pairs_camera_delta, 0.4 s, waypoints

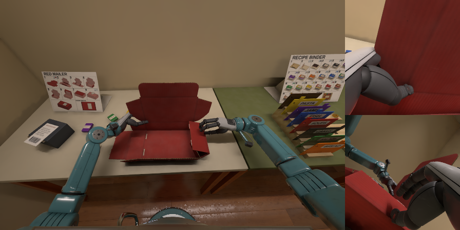R 151 77 570, -79 40 46, -61 -53 -59, 28, tips 13 28 122, 21 69 124, 4 73 124. L -136 32 618, 88 19 44, 14 77 -62, 0, tips 18 -42 123, 21 -52 126, 4 -53 125. Base. Head 0 48. Camera 566, 0 -67 -74

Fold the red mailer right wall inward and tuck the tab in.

R: position x=-6 y=+6 z=+4 rotation rx=-0.4 ry=-1.4 rz=+0.9 grip=+24 thumb thumb_x=+4 thumb_y=-19 thumb_z=+4 index index_x=+0 index_y=+8 index_z=+1 middle middle_x=+0 middle_y=+3 middle_z=+1 | L: position x=+10 y=+13 z=+8 rotation rx=-1.6 ry=+0.1 rz=+1.0 thumb thumb_x=+2 thumb_y=-31 thumb_z=-18 index index_x=-3 index_y=+28 index_z=-15 middle middle_x=+2 middle_y=+12 middle_z=-6 | head pan=-0.1 tilt=+0.1
